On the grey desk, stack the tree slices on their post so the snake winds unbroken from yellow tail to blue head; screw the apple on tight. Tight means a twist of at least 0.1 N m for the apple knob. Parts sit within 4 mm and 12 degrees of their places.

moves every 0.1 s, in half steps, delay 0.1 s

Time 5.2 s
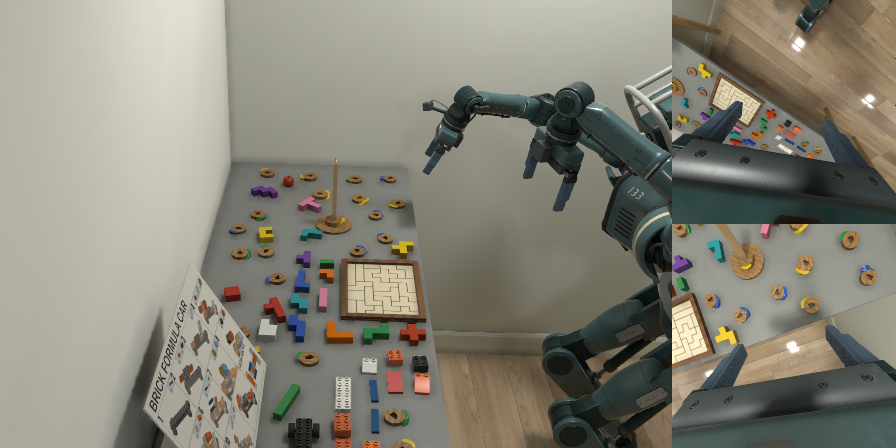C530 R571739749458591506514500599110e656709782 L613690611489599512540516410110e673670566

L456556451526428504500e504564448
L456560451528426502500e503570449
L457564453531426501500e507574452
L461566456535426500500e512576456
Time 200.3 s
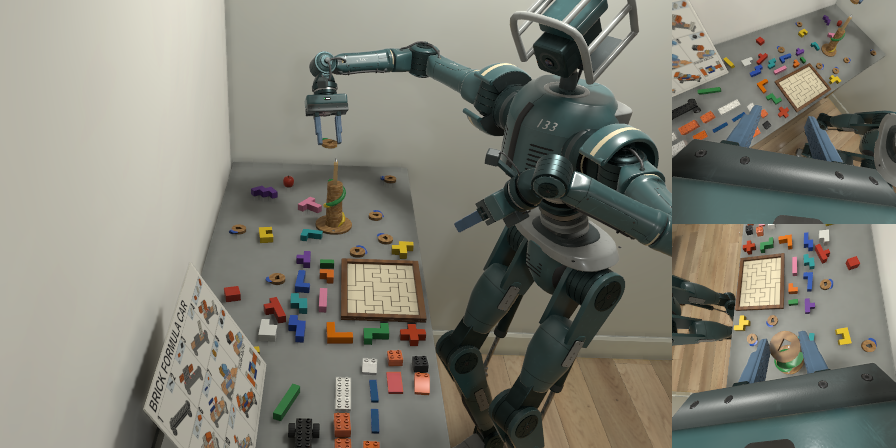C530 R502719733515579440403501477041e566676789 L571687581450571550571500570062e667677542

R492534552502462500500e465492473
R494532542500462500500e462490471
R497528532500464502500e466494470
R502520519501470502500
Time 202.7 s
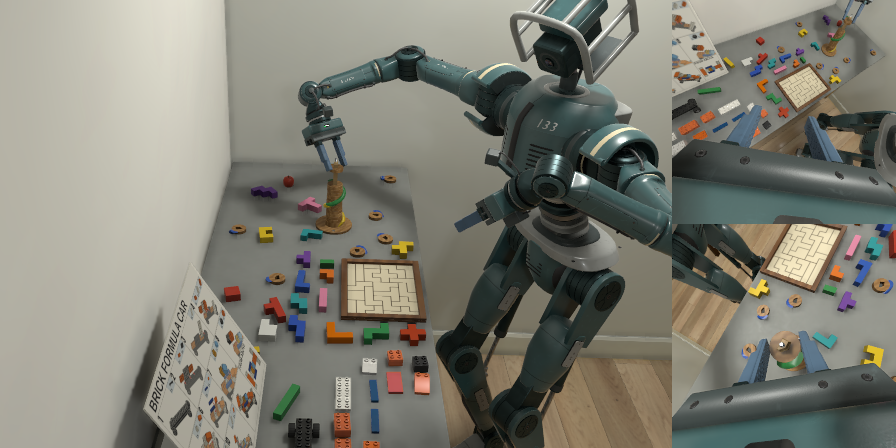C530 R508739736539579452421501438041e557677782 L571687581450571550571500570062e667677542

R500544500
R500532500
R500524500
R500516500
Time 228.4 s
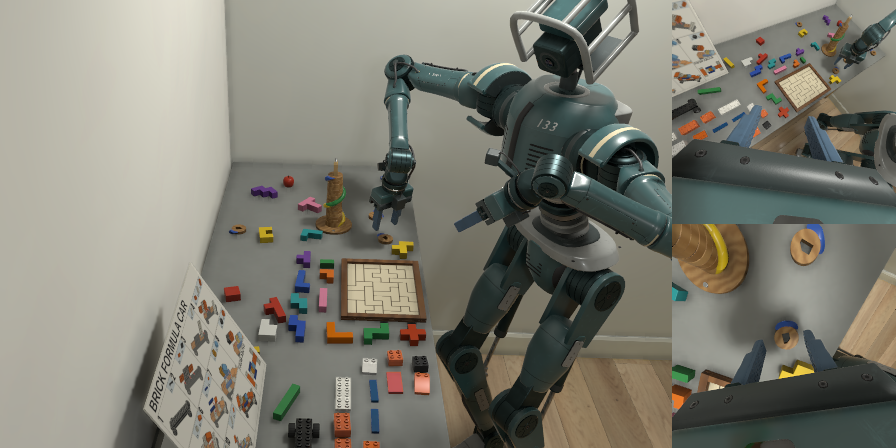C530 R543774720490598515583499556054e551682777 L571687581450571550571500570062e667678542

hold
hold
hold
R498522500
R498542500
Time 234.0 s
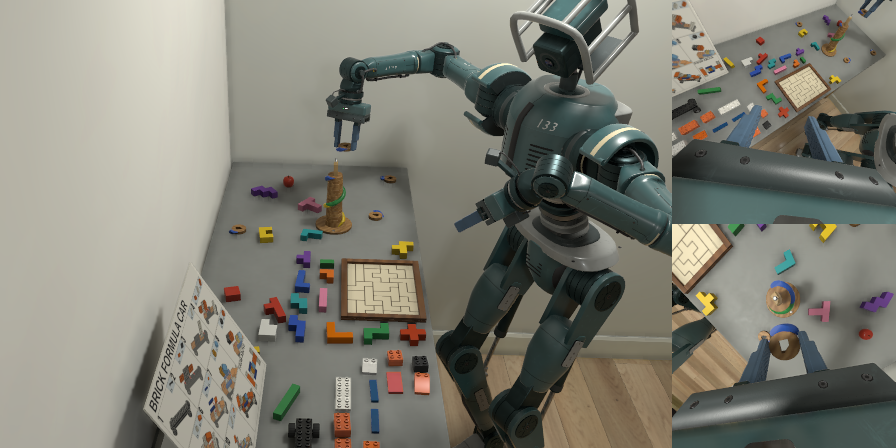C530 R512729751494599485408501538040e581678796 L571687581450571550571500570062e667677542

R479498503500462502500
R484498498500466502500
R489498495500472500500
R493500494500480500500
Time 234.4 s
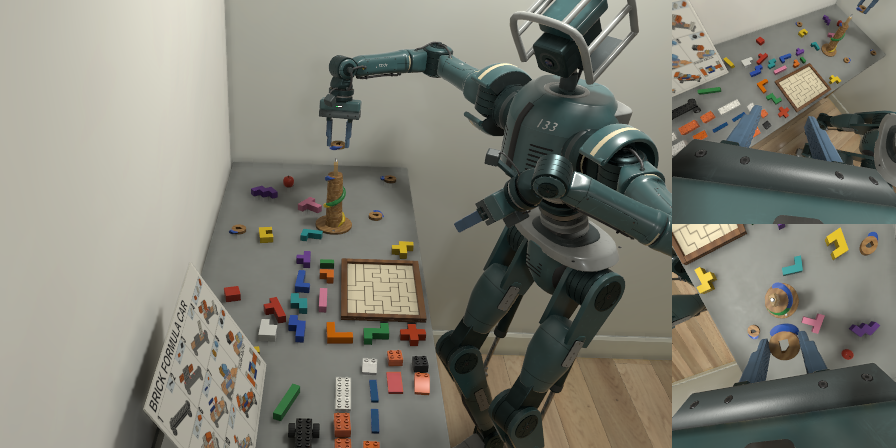C530 R508729751499599483401501511040e576677794 L571687581450571550571500570062e667677542

R497500495500488500500
R500500498
hold
hold
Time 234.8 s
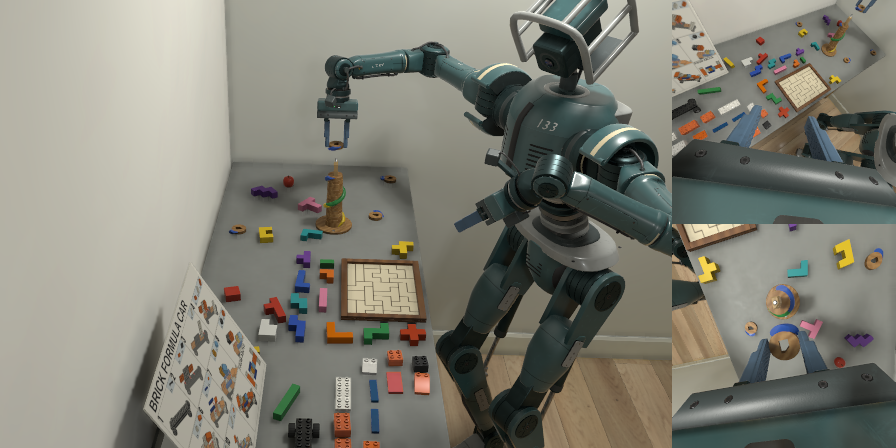C530 R507729751501599483400501501040e574677793 L571687580450571550571500570062e667677542

R500500473500500500504
R500500447
R500502436
R500504447
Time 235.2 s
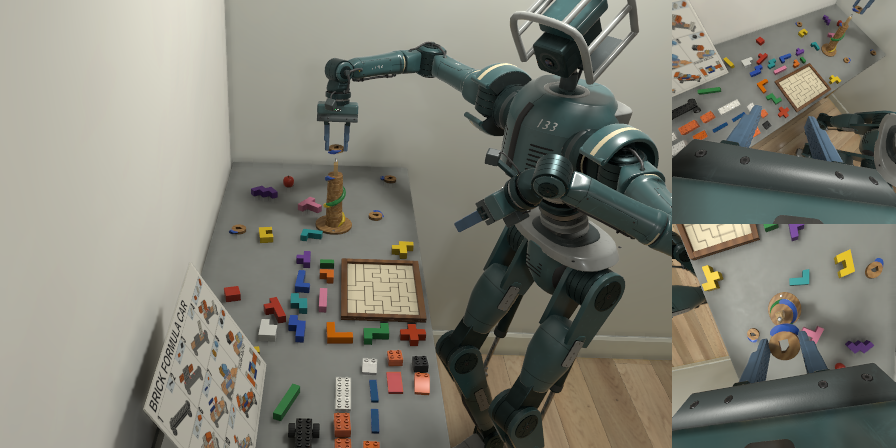C530 R507729743501599483400501501040e572677792 L571687580450571550571500570062e667677542

R500510465
R500518484
R501522494
R500522498
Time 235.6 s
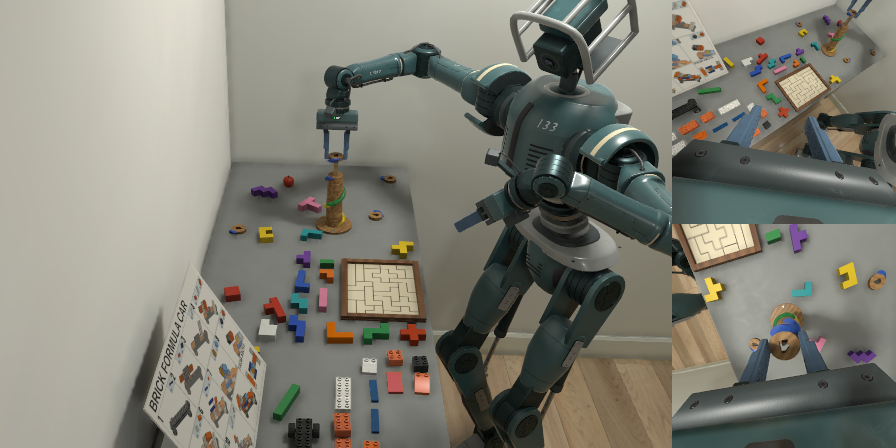C530 R507732737501599483400501501040e568677790 L571687581450571550571500570062e667677542

R500524500
R500524500
R500524500
R500524502
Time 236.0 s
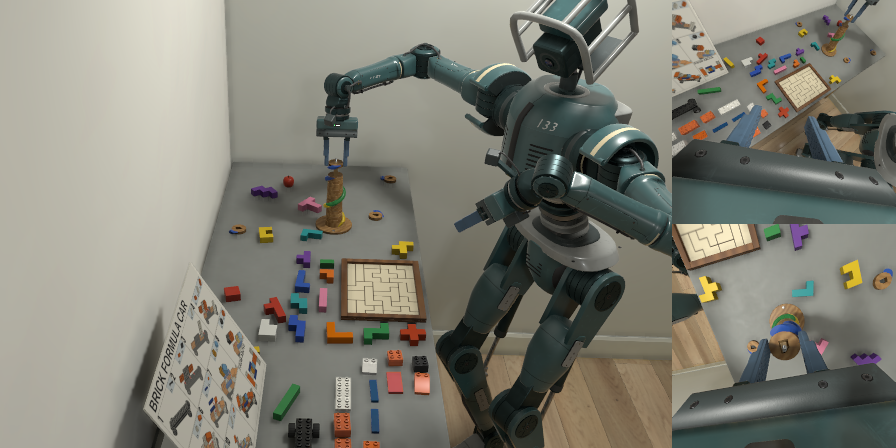C530 R507737736501599483400501501040e567677790 L571687581450571550571500570062e667677542

R500524502
R500524500
R500520500
R500514500
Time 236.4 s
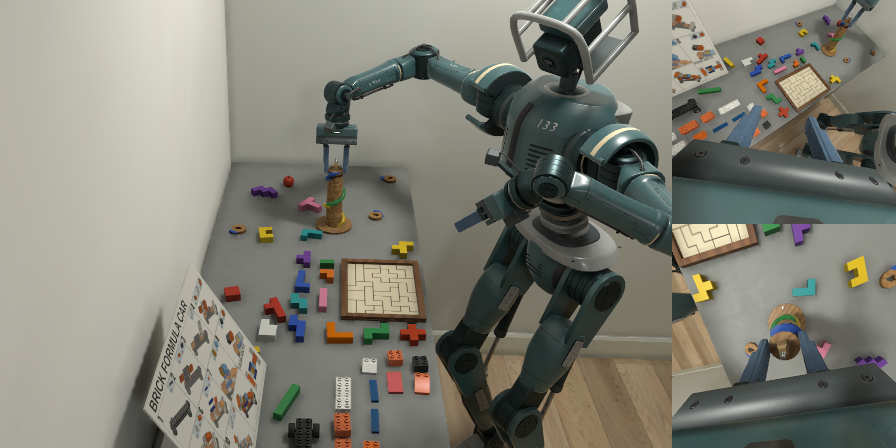C530 R507742737501599483400501501040e567678789 L571687581450571550571500570062e667677542

hold
R500502500
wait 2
R500500500500500500516
hold
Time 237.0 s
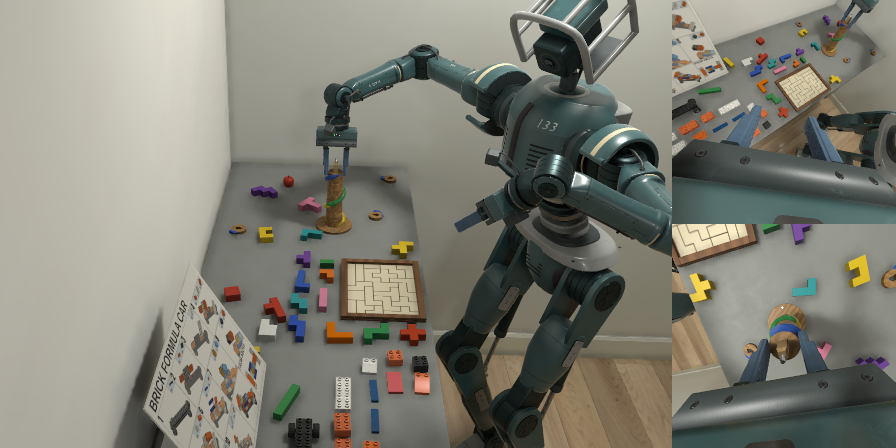C530 R507743737501599483400501501040e567678789 L571687580450571550571500570062e667677542

hold
hold
hold
hold
R501492506500504500506
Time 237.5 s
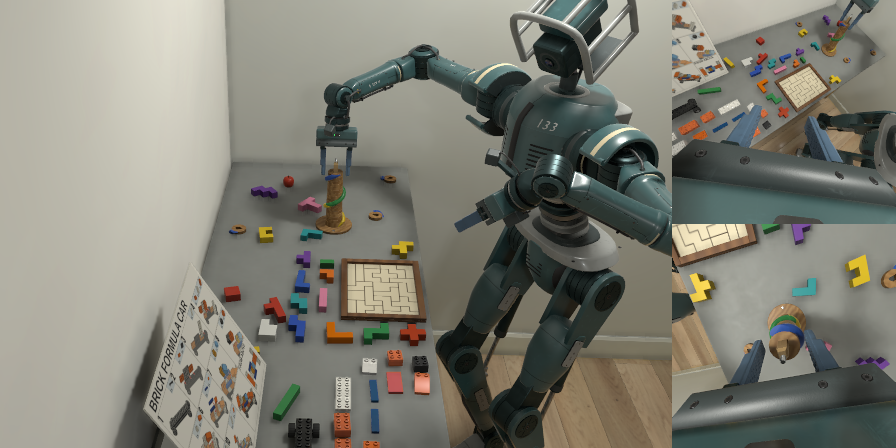C530 R507743737501599483400501501056e567678789 L571687580450571550571500570062e667677542

R501476515498510500500
R501464515496520501500
R499464506494530501500
R495472495492534500500
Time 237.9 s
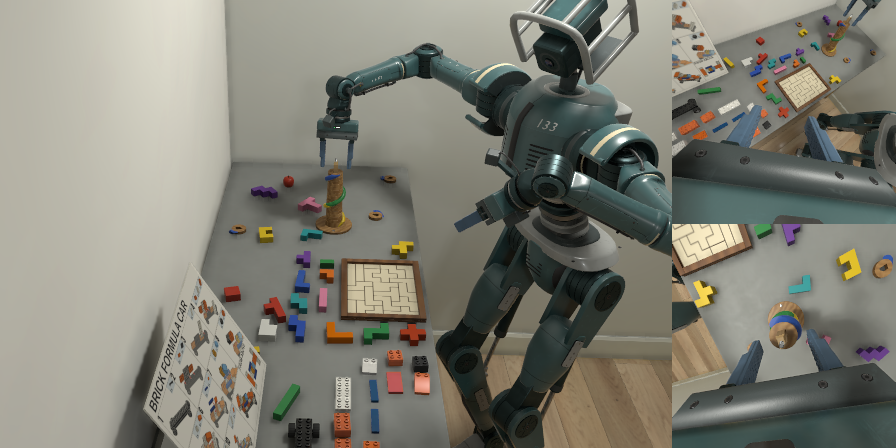C530 R507738739498598481401500512062e570677791 L571687581450571550571500570062e667677542

R489480487491536502500
R484490482491536502500
R481496477493536503500
R475500476493536504500
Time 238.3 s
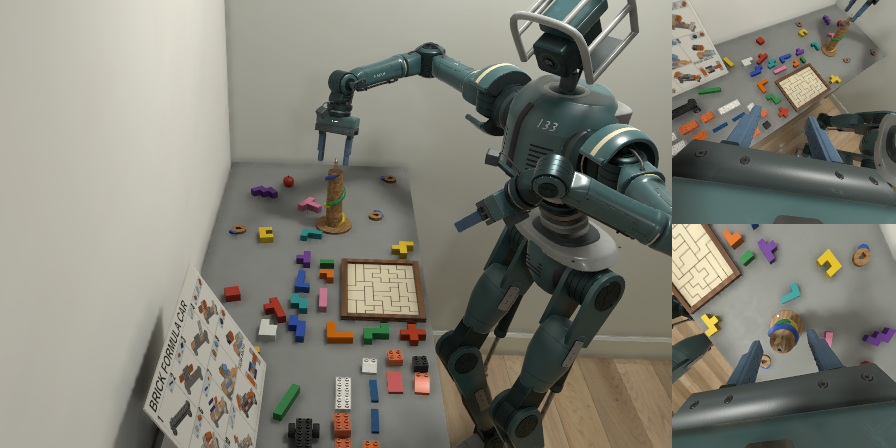C530 R504734736491597477408501538062e571677792 L571687581450571550571500570062e667677542

R471504475493536504500
R466508478493536504500
R462510479493536504500
R460512478492536506500
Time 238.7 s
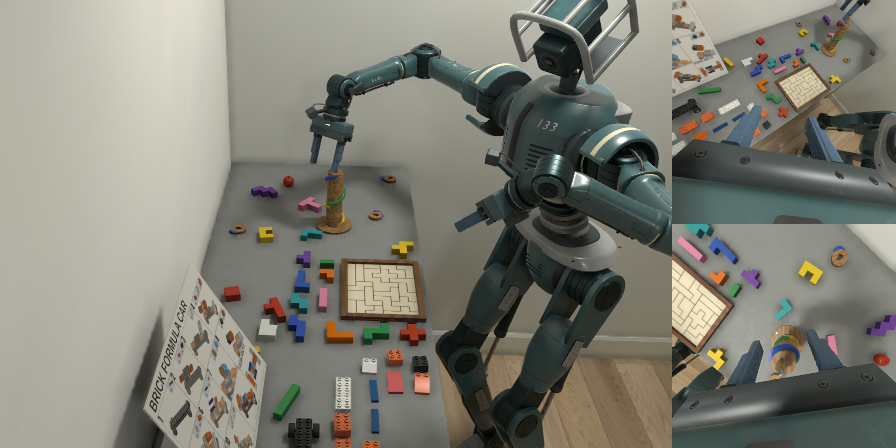C530 R497735731481595476422500562062e568677790 L571687581450571550571500570062e667677542

R457514480494536507500
R453518481496536507500
R449520482494536507500
R446522484494538507500
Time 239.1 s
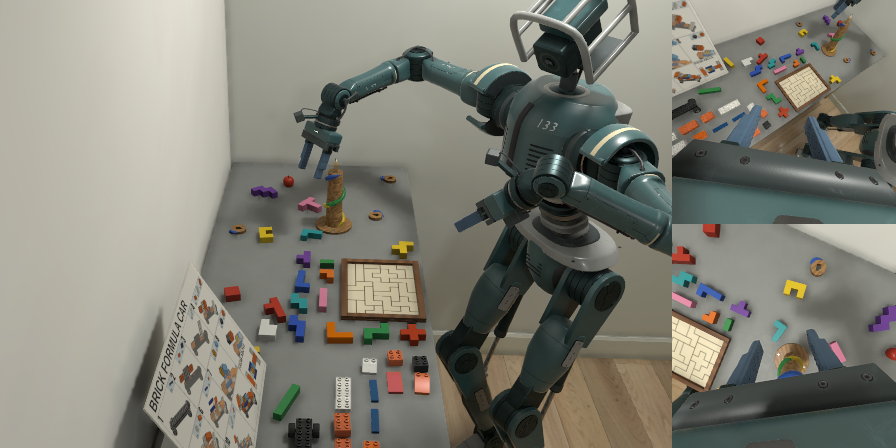C530 R488739726470593479441500581062e562678786 L571687581450571550571500570062e667677542

R444524485496538507500
R443526489498536508500e462504469
R441530490498536510500e461502464
R438530492498536510500e462510460
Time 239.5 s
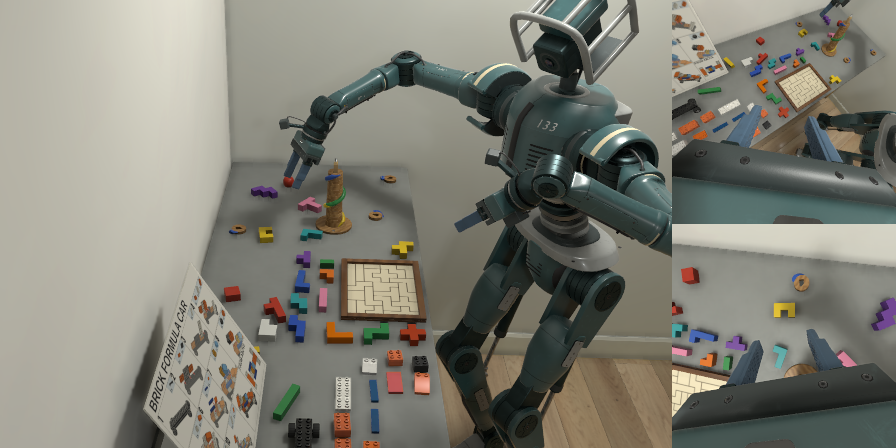C530 R475745724460590486466499594062e554680780 L571688580450571550571500570062e667677542

R438534494498536508500e461516456
R435538497498536510500e458518449
R434538499500536510500
R436542502500536510500
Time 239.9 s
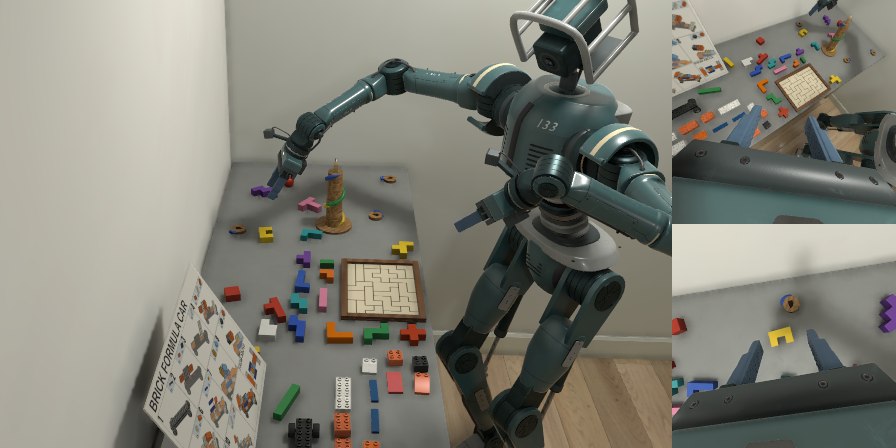C530 R461752722451587497493499600062e545682770 L571687580450571550571500570062e667677542

R437546504500536508500
R439546508502536509500
R439548508502538511500
R446548510502536511500
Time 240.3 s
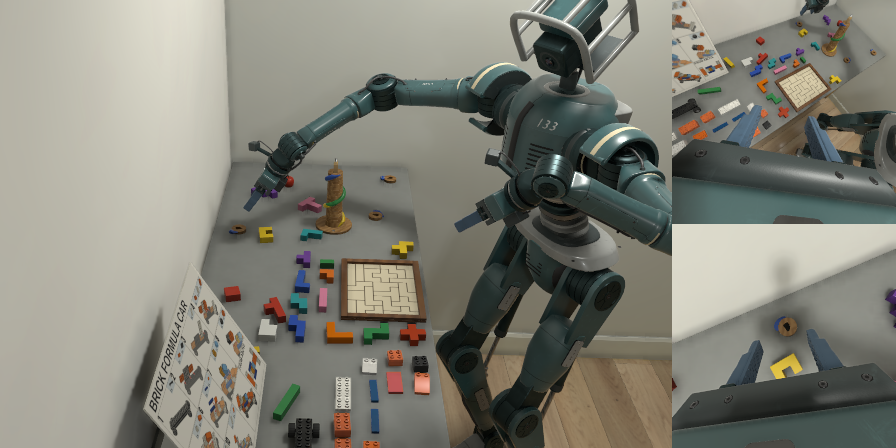C530 R447762724447584512521499598062e537689756 L571688580450571550571500570062e667677542

R455548510504536509500
R469542509504532507500
R484530507503526507500
R493518504501516504500
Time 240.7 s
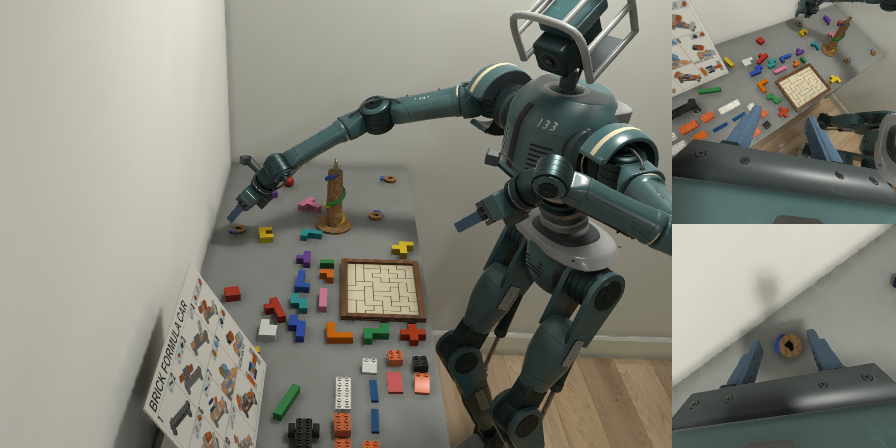C530 R439772725446580527544499590062e533698737 L571688580450571550571500570062e667677542

R498506501501506502500
hold
hold
hold
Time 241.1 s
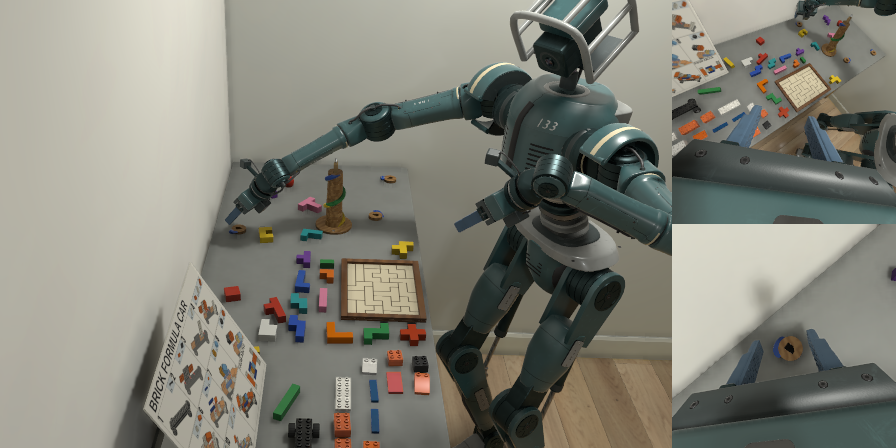C530 R438773726446579531549499587062e533700731 L571687580450571550571500570062e667677542

hold
R500522500
R500542500
R500544498
R500534498
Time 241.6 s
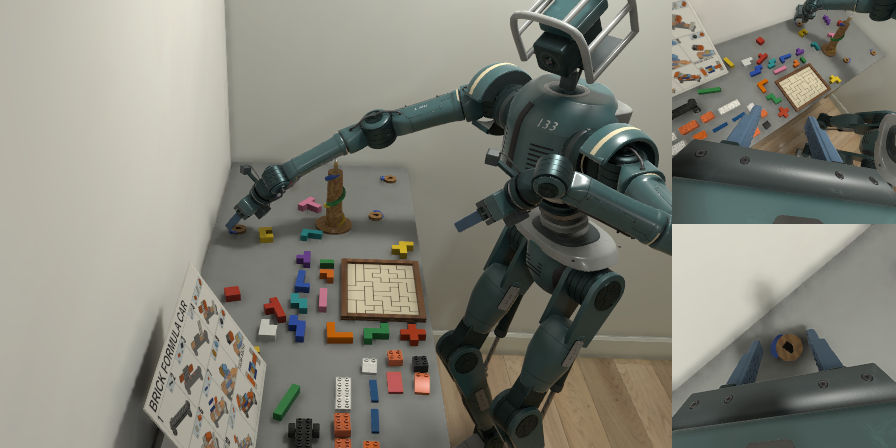C530 R438779726446579530549499587062e534703726 L571688580450571550571500570062e667677542

R502522500e513528433
R502510500e507512469
hold
hold
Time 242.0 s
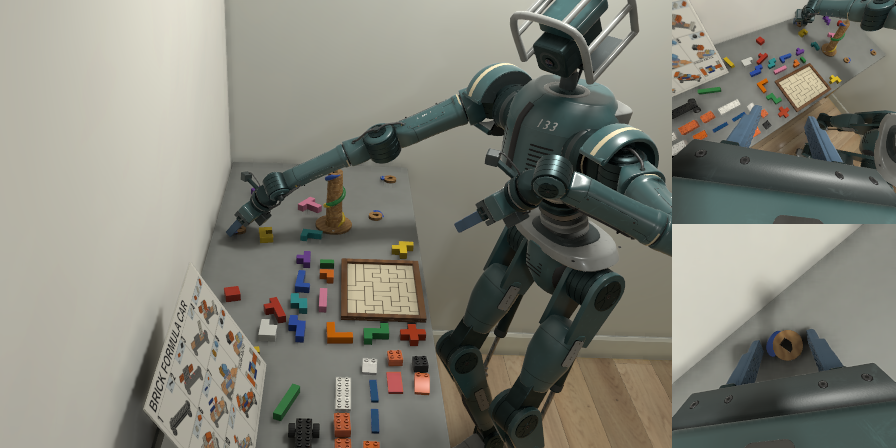C530 R438783726446579530549499587062e536708715 L571688580450571550571500570062e667677542

R500502500500500500479
hold
hold
R500500500e501502494
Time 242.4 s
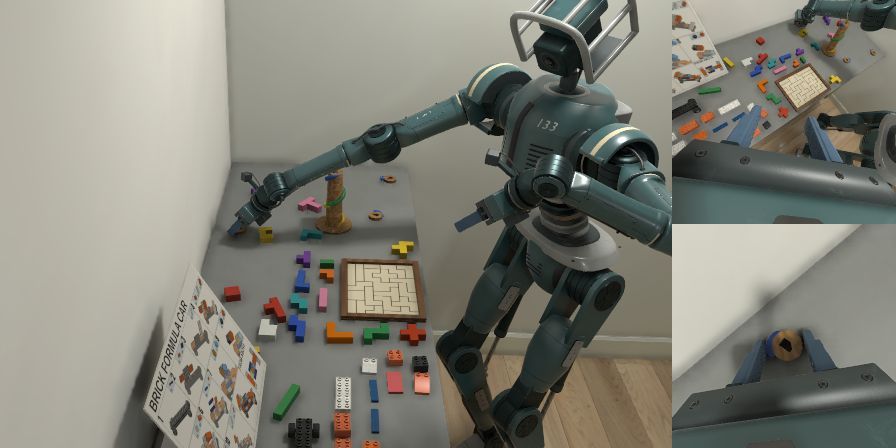C530 R438783726446579530548499587049e536709716 L571687580450571550571500570062e667677542

Re502502492
hold
hold
hold
R500496498
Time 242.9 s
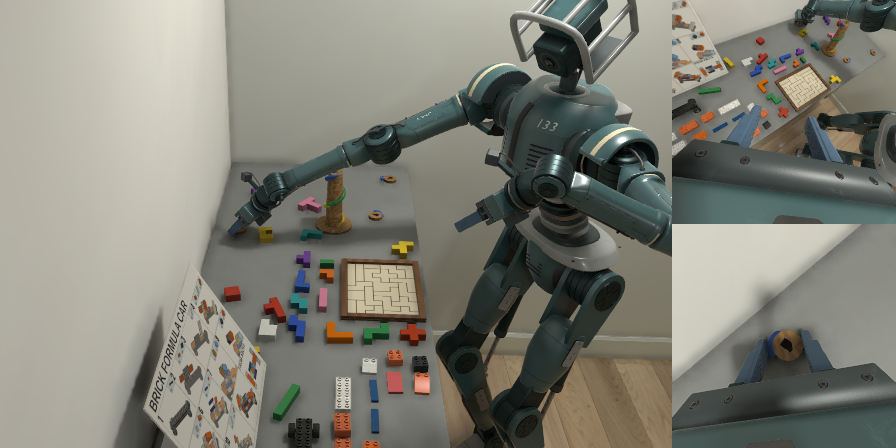C530 R438783726446579530549499587048e536709715 L571687580450571550571500570062e667677542

R496480493500502498500e490482526
R493460484500506500500e481464549
R493438470500512500500e483458521
R491424451498516500500e490460473
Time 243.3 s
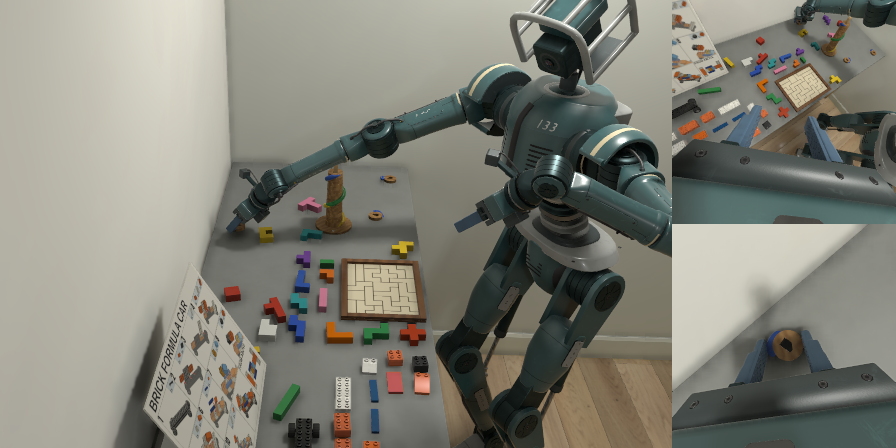C530 R437779724447579532550499586048e534705719 L571687580450571550571500570062e667677542

R496414439500516500500e489458469
R501412443500514500500
R509412453500510500500
R515408460500506500500
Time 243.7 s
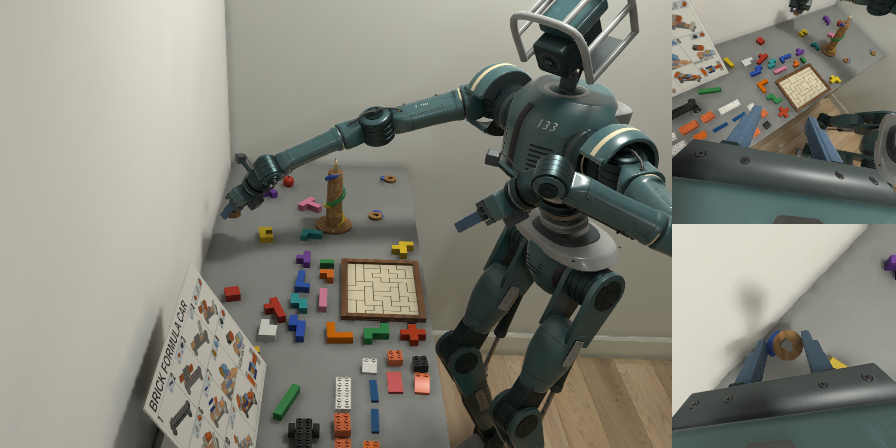C530 R436761712451579537560499580048e531696715 L571687580450571550571500570062e667677542

R523404472
R527404482
R528402492500498498500
R530402503500494498500
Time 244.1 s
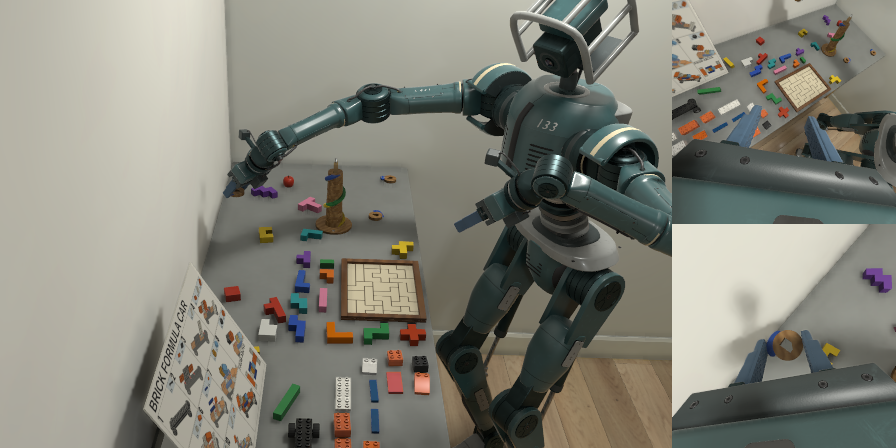C530 R441740706451578539562500579048e529683725 L571688581450571550571500570062e667677542

R530404511500492500500
R531404517498490500500
R528406523499490498500e518452557
R524404528500490498500
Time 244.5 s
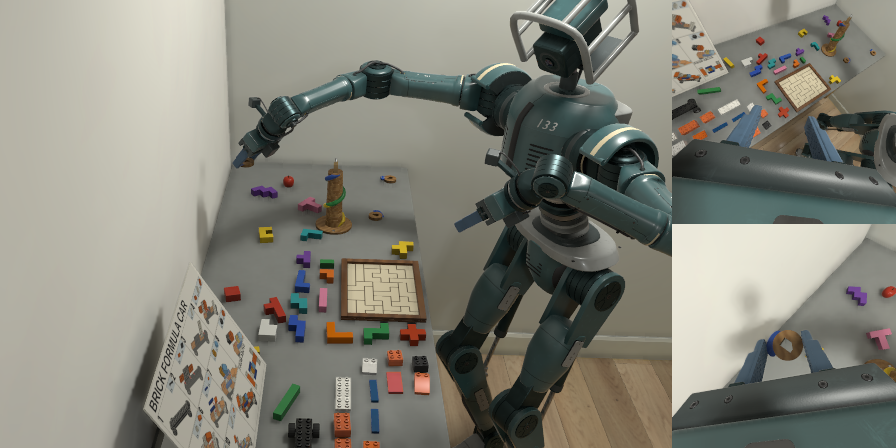C530 R447719707449579536557500582048e531672739 L571687581450571550571500570062e667677542

R521406534500490498500
R517410535500490500500
R511426531500492500500
R505448524
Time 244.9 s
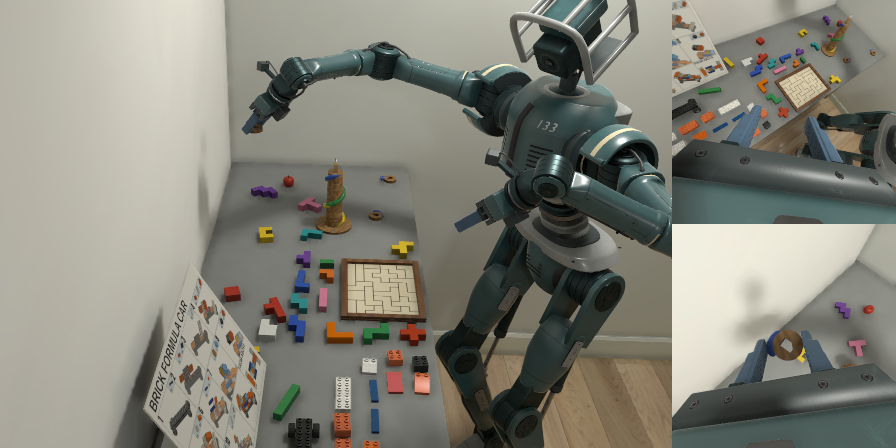C530 R452698714447579532551500586048e535664749 L571687580450571550571500570062e667677542

R501474513500498500500
R499492504
hold
hold
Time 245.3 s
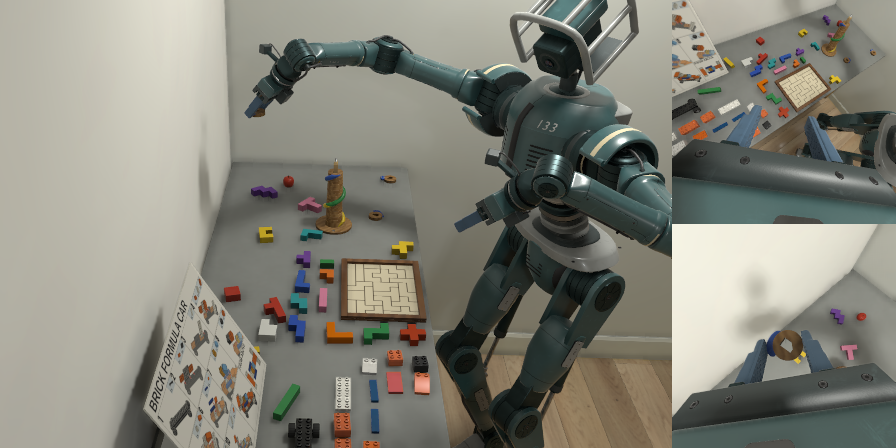C530 R453691717447579530549499587048e536661751 L571687580450571550571500570062e667677542

hold
hold
hold
R500502498
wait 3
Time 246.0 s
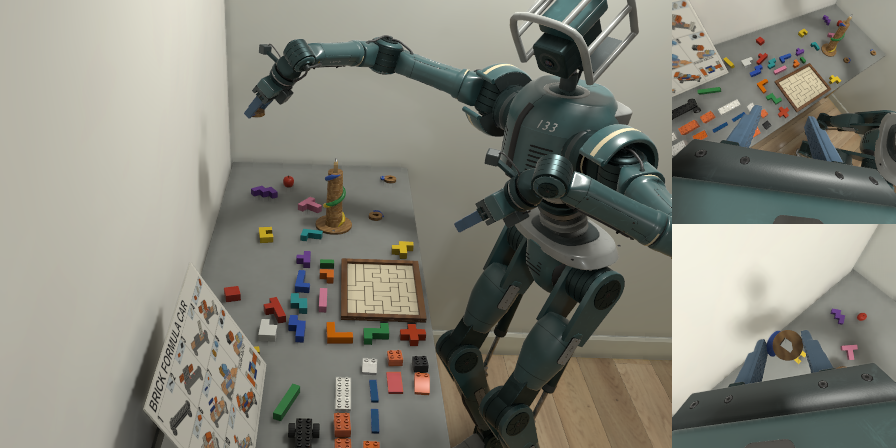C530 R453691717447579530549499587048e536661751 L571687580450571550571500570062e667677542

B502499496
B507498485
B514496470
B521493456
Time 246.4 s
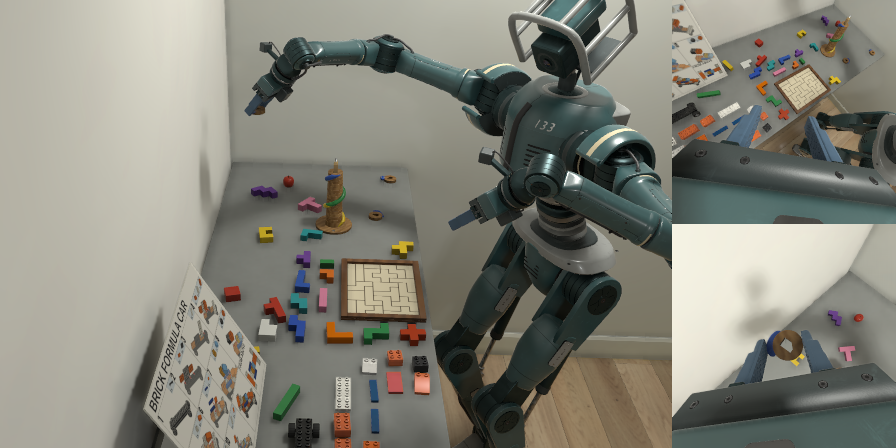C530 R453691722448579532552499586048e536661753 L566687582452571551573501568062e663677541

B528491443
B532490435
B533489432
B532488431
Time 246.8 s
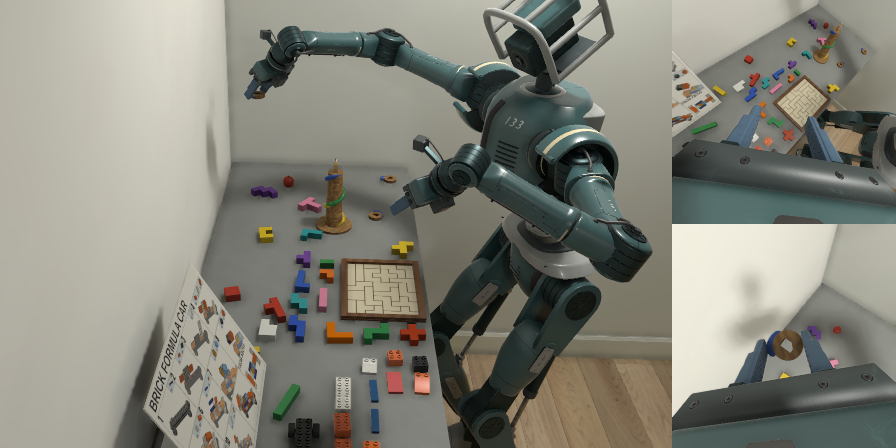C530 R450691754454579541566499575048e538661768 L538688596462571559584500554062e630677539

B530489434
B527491442
B523493453
B516495467
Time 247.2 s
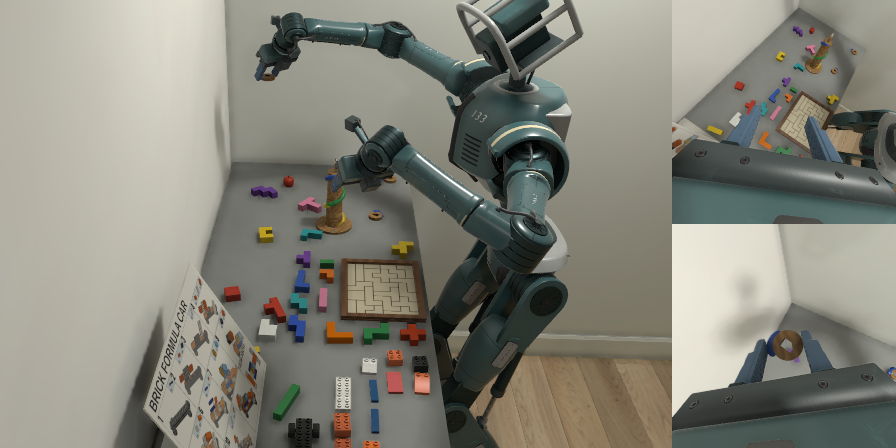C530 R455691788463579549579500561048e544661786 L511688617474571565593500537062e588677543

B508498483
hold
hold
hold
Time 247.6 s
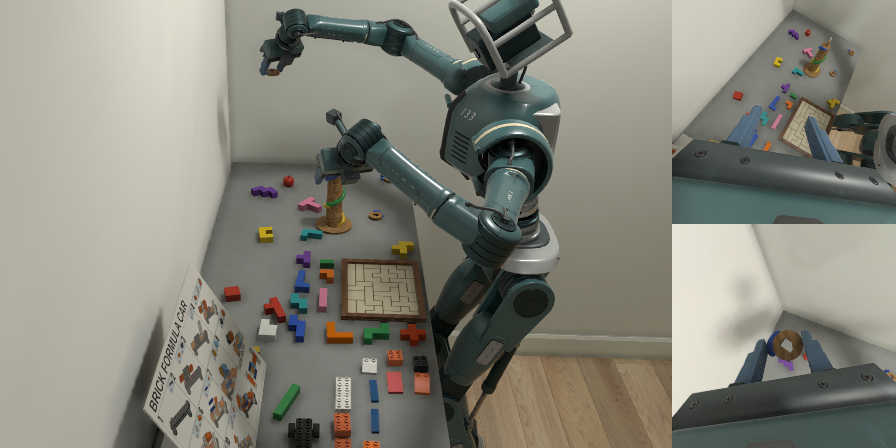C530 R457691796465579550582499558048e547661791 L505687622477571566595500533062e575677546

hold
hold
hold
hold
R500504500 L500504500
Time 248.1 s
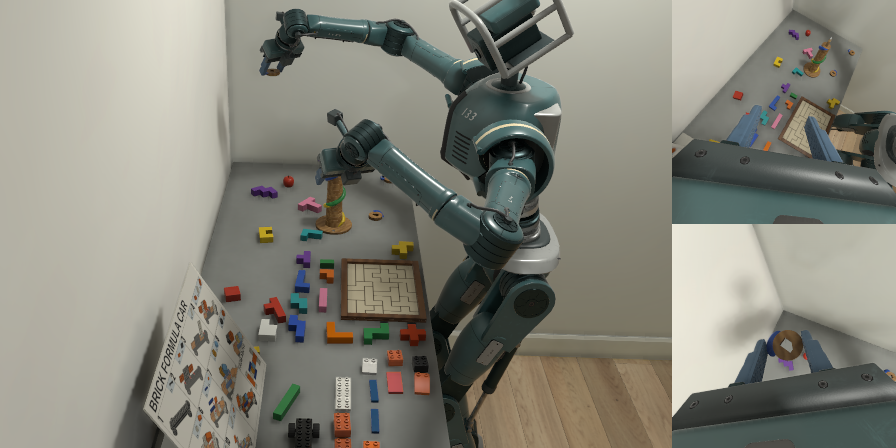C530 R457691796465579550582499558048e547661791 L505687622477571566594500533062e576677546

R500516500e500516500 L500516500e500516500
R500532500e500532500 L500532500e500534500
R500546500e500542500 L500544500e500542500
R500552500e500546502 L500552500e502544499
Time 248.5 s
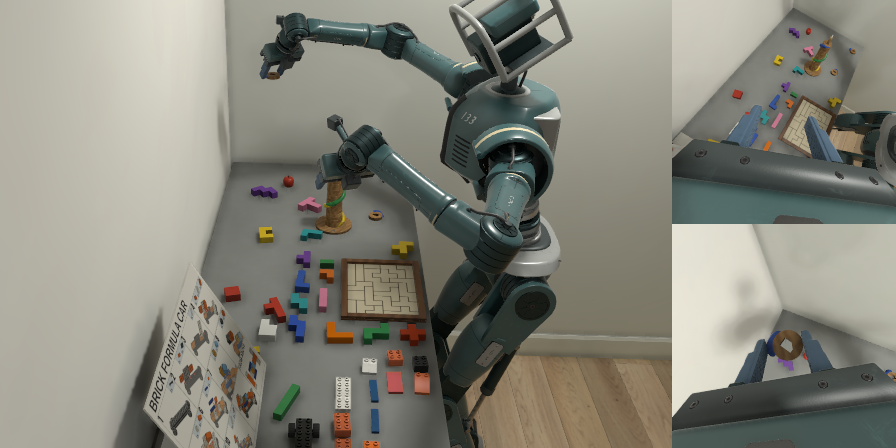C530 R457695796465579550582499558048e547665791 L505691622477571566594500533062e576681546

R500546500e500544502 L500546500e502540499
R500534500e500534500 L500534500e500534500
R500534500e500534498 L500532500e500534500
R500540500e500540500 L500540500e500542500
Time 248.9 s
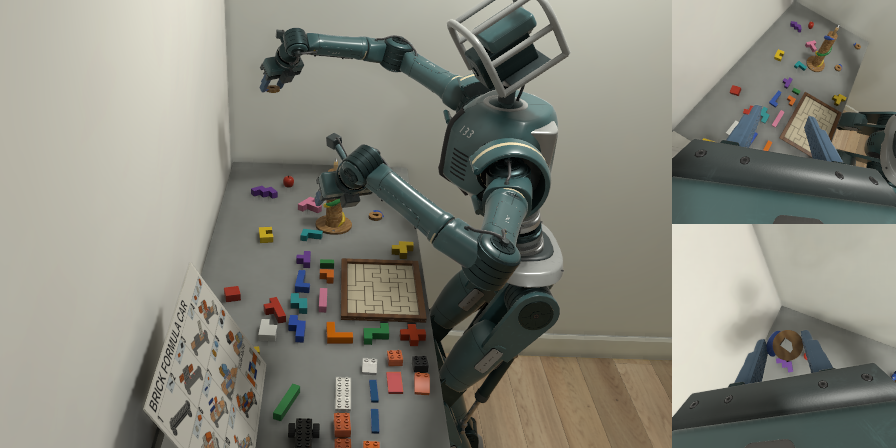C530 R457705796465579550582499558048e547674791 L505701622477571566595501533062e576689546

R500538500e500540500 L500538500e500540500
R500530500e499536498 L500530500e496538501
R500516498e499524498 L500516500e496526501
hold
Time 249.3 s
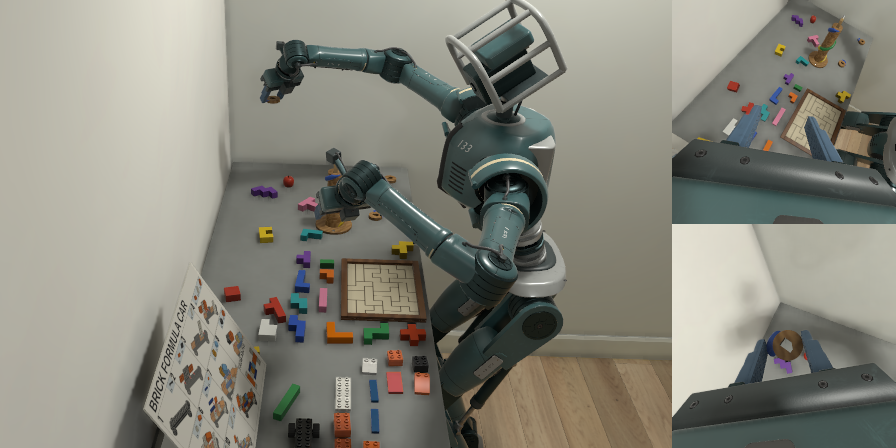C530 R457713796465579550582499558048e547683791 L505709622477571566595500533062e576698546

R500498500
hold
hold
R505502497500492500490
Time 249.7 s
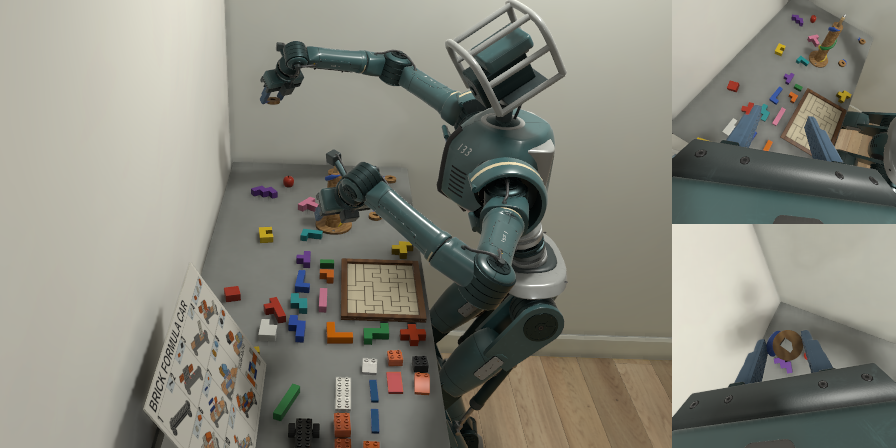C530 R457713796465579550582499558048e547683791 L505709622477571566595500533062e575699546

R510502492500482500500
R518504484500472500500
R526506477500466500500
R529506474500464500500
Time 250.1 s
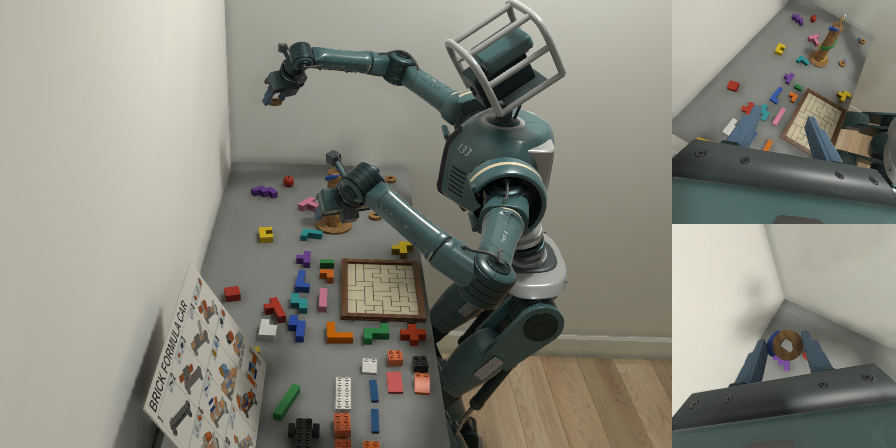C530 R459714794459579546574499567047e551685795 L505710622477571566595500533062e576699546

R530508470500462500500
R530508468500460498500
R532510468499462498500
R532508468498462500500
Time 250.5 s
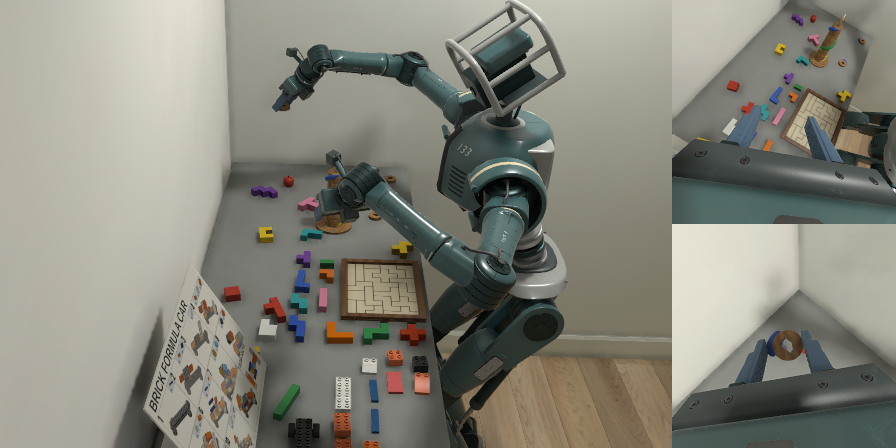C530 R466715787448579533552499586047e561687802 L505710622477571566595500533062e576699546

R532508468500462500500
R535510465500462500500
R535510465500462500500
R537510465500462500500
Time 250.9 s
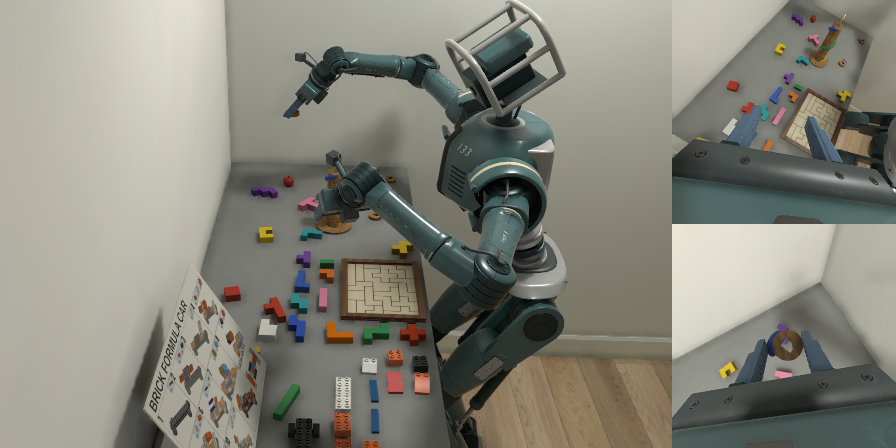C530 R473717780441579516525499597047e570691807 L505710622477571566595500533062e576699546

R540512462498462500500
R542512460498462500500
R544512459500462500500
R549514456500462500500
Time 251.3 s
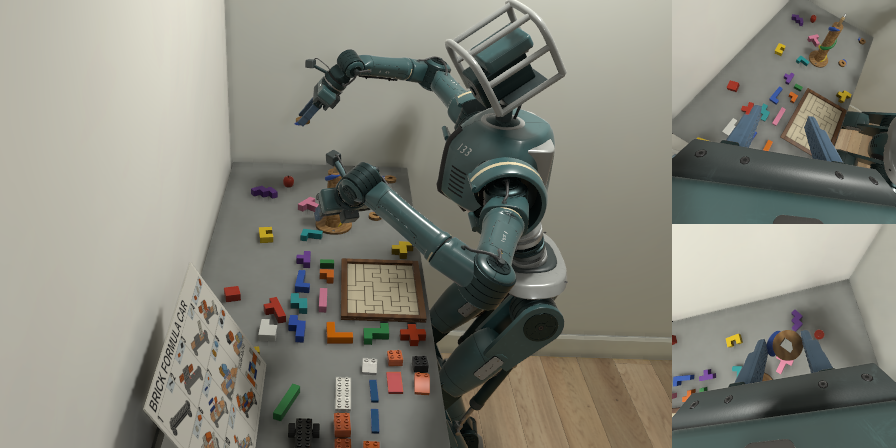C530 R482719772439579498496500600047e579694810 L505710622477571566595500533062e576699546

R554514455500462498500
R558516452499462498500
R563516449498462500500
R567518448500462500500
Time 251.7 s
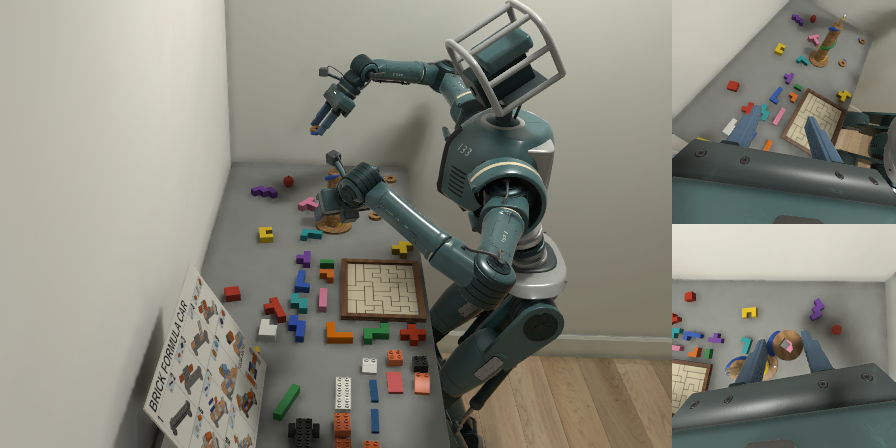C530 R493722762443580481468500595047e587696811 L505710622477571566595500533062e576699546

R572520445500460500500
R571518442498460500500
R564516447499464498500
R540512460500470498500
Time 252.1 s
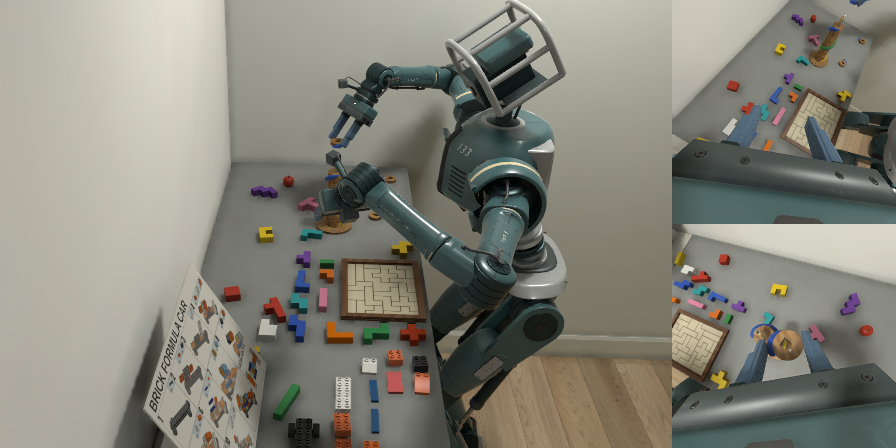C530 R509726750450579464441500581047e596698812 L505710622477571566595500533062e576699546

R516506477500478500500
R504502491500488500500
hold
R500500500
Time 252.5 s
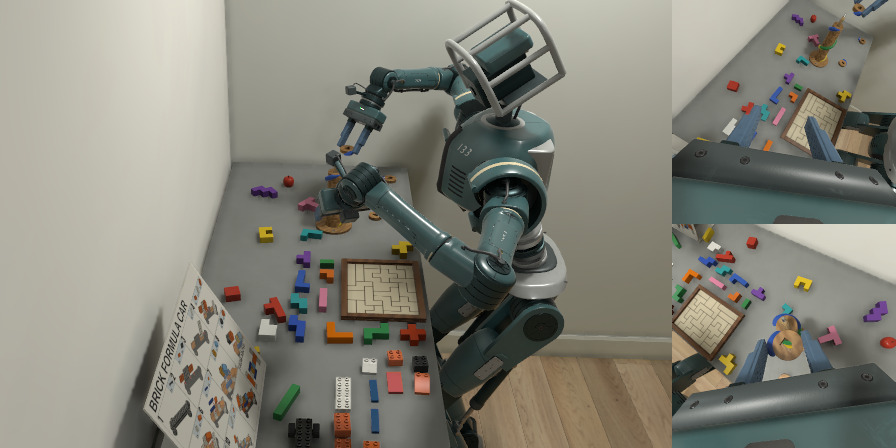C530 R514728744458579456428500570047e596698812 L505710622477571566595500533062e576699546

hold
R497500497500500500504
R485500484
R472500471
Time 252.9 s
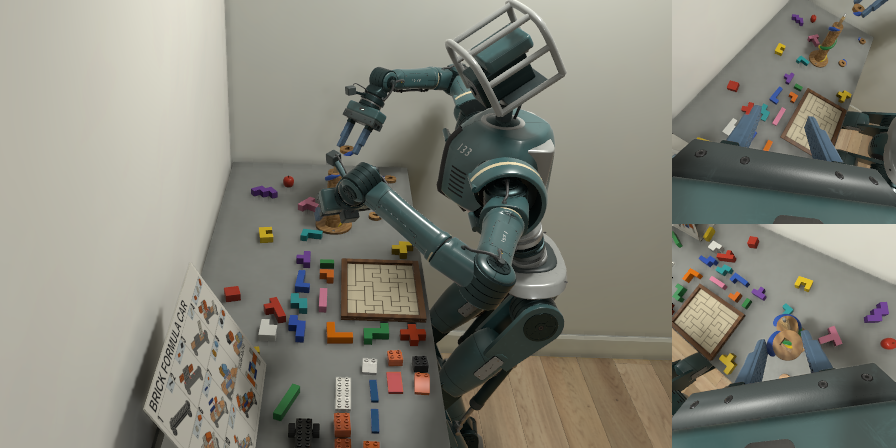C530 R514728743458579456428500570047e596698812 L505709622477571566595500533062e576699546

R466502468
R470504470
R480512479
R492518490
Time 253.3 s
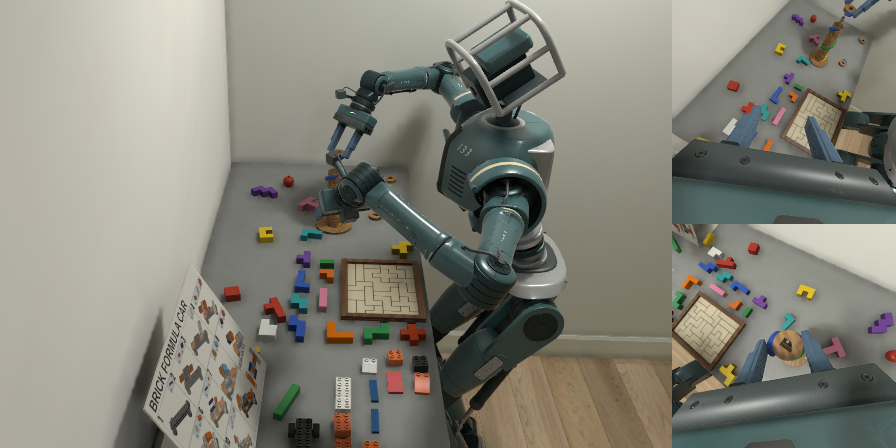C530 R507729736458579456428500570048e585697811 L505710622477571566594500533062e576699546

R497520497
R500522500
R500524500
R500522500
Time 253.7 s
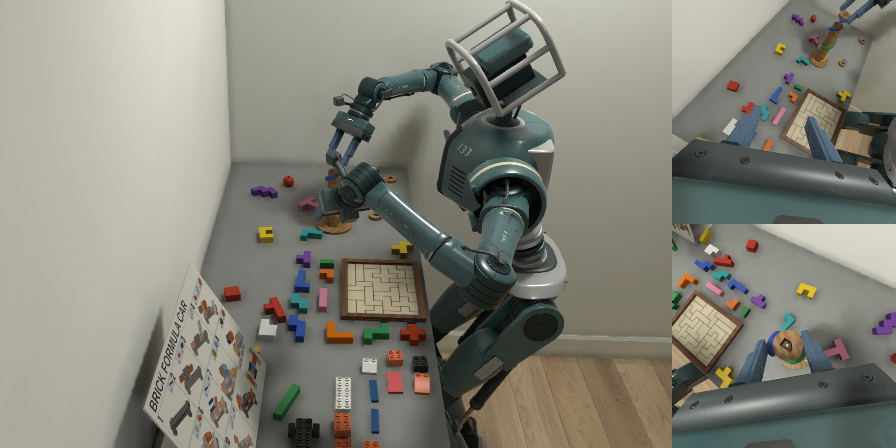C530 R506733736458579456428500570048e584697811 L505710622477571566595500533062e576699546

R500518500
R500516500
R500514500
R500514500
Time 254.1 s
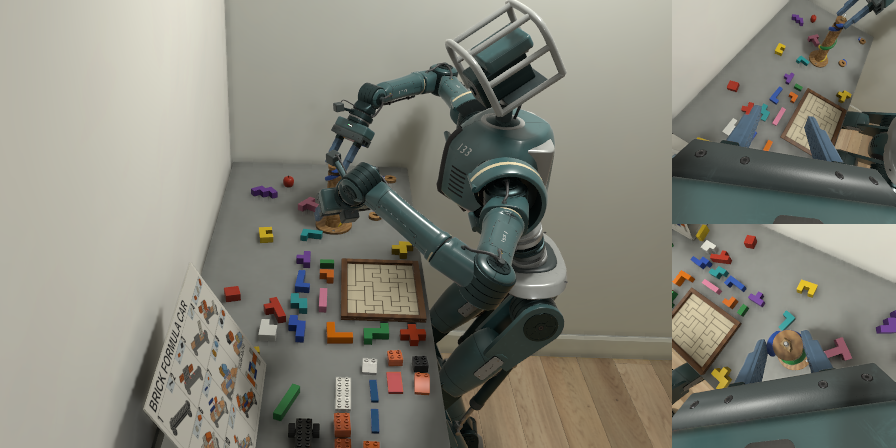C530 R506737736458579456428500570048e584698811 L505710622477571566595500533062e576699546

R500514500
R500512500
R500508500
hold
